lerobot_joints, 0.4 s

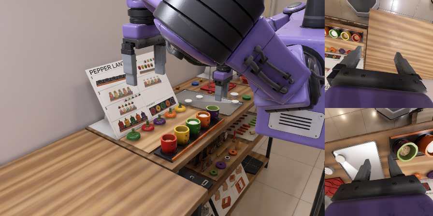R joints 147 73 16 132 -69 -79 79, 370 -307 895, 1 1 -100, 14 99 1, 49. L joints 162 61 44 120 -16 -115 78, 383 260 1153, 0 -1 -100, 13 99 -1, 94. Torso joints 758. Base. Camera 31 760 1341, 48 -77 -42, -86 -52 -2
{"right_j1.pos": 146.6, "right_j2.pos": 73.3, "right_j3.pos": 16.2, "right_j4.pos": 131.5, "right_j5.pos": -69.1, "right_j6.pos": -78.7, "right_j7.pos": 79.2, "right_grip.pos": 52, "left_j1.pos": 161.8, "left_j2.pos": 60.5, "left_j3.pos": 44.4, "left_j4.pos": 120.0, "left_j5.pos": -15.6, "left_j6.pos": -115.5, "left_j7.pos": 78.2, "left_grip.pos": 100, "t1.pos": 757.7, "forward.pos": 0.0, "left.pos": 0.0, "turn_left.pos": 0.0}

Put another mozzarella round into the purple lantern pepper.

{"right_j1.pos": 150.0, "right_j2.pos": 105.4, "right_j3.pos": 21.8, "right_j4.pos": 129.0, "right_j5.pos": -69.7, "right_j6.pos": -111.4, "right_j7.pos": 76.0, "right_grip.pos": 52, "left_j1.pos": 161.8, "left_j2.pos": 60.6, "left_j3.pos": 44.4, "left_j4.pos": 119.9, "left_j5.pos": -15.6, "left_j6.pos": -115.6, "left_j7.pos": 78.2, "left_grip.pos": 100, "t1.pos": 757.3, "forward.pos": 0.0, "left.pos": 0.0, "turn_left.pos": 0.0}
